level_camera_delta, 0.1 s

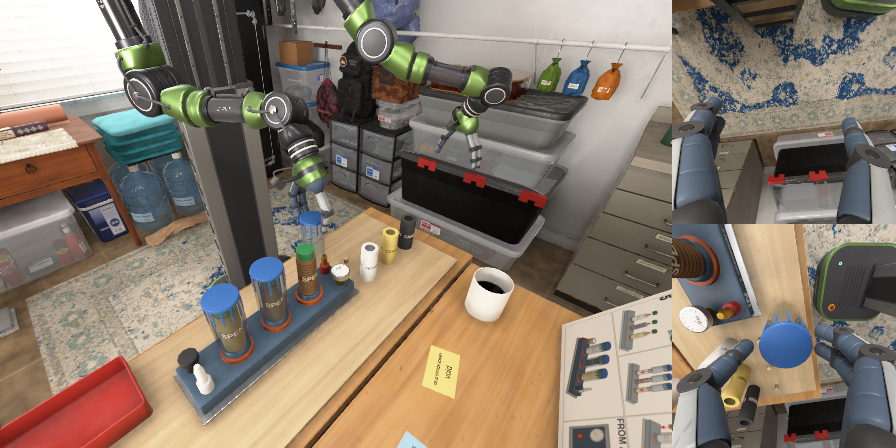R -58 405 580, 0 100 0, -63 0 78, 67, tips 0 -43 146, 12 42 146, -12 42 147. L 389 413 941, 0 100 0, -55 0 84, 126, tips 0 75 145, 12 -74 147, -12 -74 147. Base. Camera 1383, 0 59 81, 100 1 0

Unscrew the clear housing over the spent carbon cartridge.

R498463493500509500501t500500500i500500500m500500500 L500500500 B500500500
